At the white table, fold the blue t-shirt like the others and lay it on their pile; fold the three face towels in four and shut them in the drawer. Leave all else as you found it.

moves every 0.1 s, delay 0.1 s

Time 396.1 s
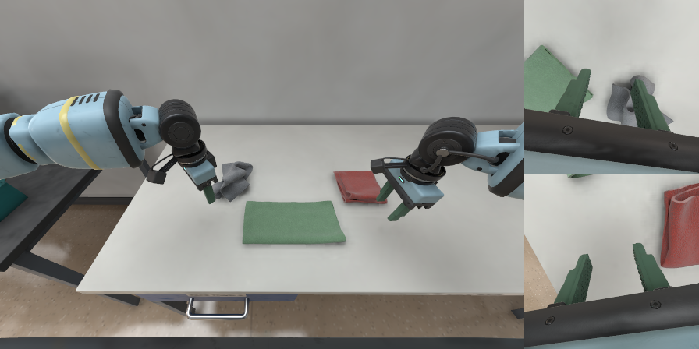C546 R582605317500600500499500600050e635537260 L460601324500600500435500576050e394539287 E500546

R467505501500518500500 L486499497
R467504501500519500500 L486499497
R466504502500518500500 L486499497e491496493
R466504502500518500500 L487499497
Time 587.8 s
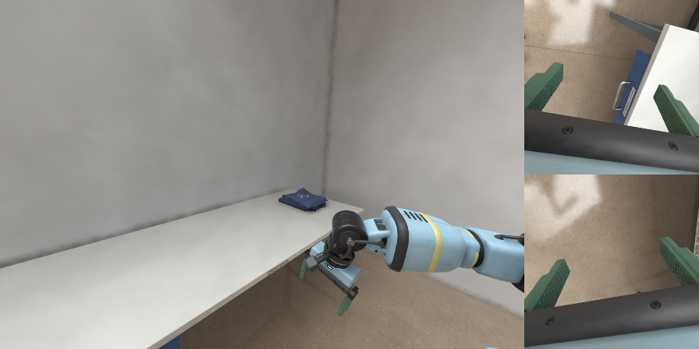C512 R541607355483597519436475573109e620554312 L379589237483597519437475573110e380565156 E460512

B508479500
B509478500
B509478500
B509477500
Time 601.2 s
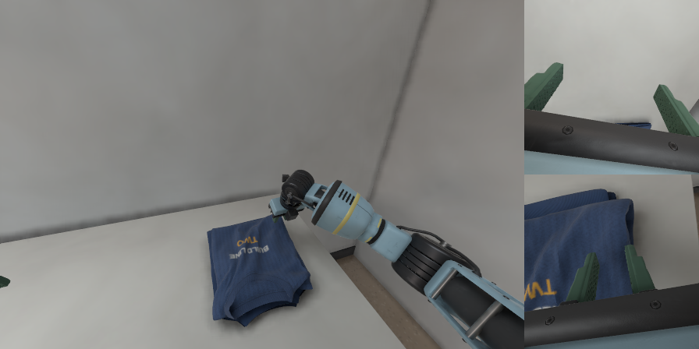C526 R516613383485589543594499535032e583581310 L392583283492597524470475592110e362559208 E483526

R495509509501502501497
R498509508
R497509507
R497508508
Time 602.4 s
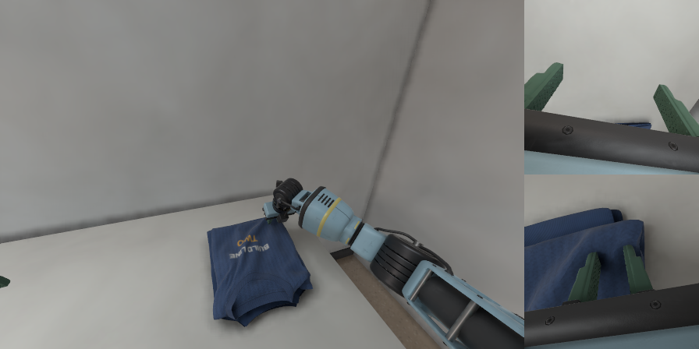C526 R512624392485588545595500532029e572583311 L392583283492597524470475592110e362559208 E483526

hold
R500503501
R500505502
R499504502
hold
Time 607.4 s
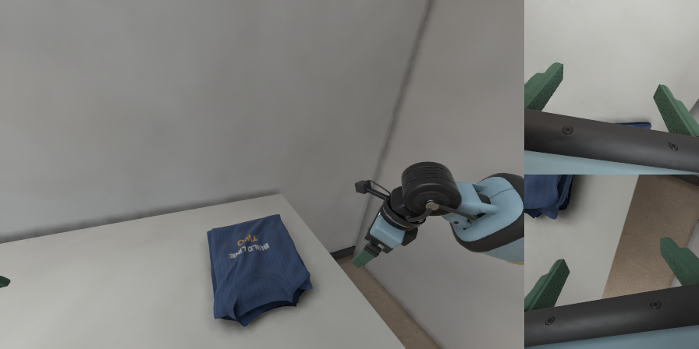C526 R566593333490595530567484573110e635561278 L392583283492597524470475592110e362559208 E483526

hold
hold
hold
hold
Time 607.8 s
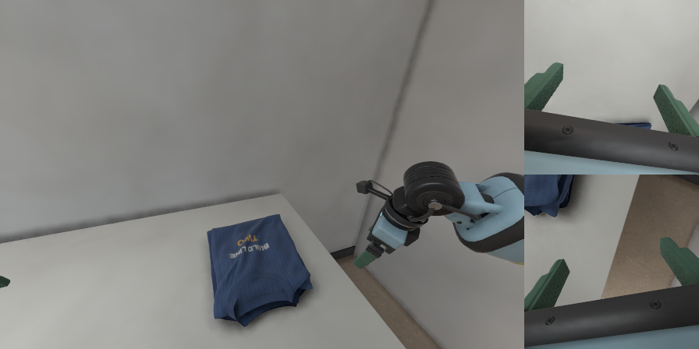C526 R566593332490595529567485573110e635561278 L392583283492597524470475592110e362559208 E483526

hold
hold
hold
hold
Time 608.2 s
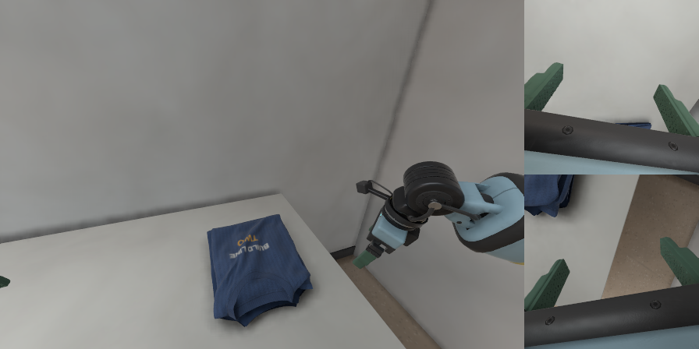C526 R566593332490595529567485573110e635561278 L392583283492597524470475592110e362559208 E483526

hold
hold
hold
hold
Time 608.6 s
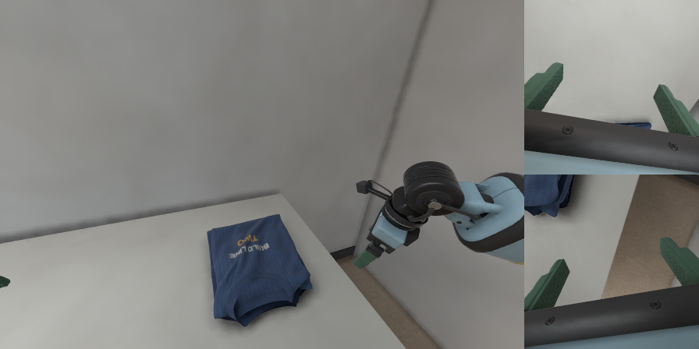C526 R566593332490595529567485573110e635561278 L392583283492597524470475592110e362559208 E483526

done
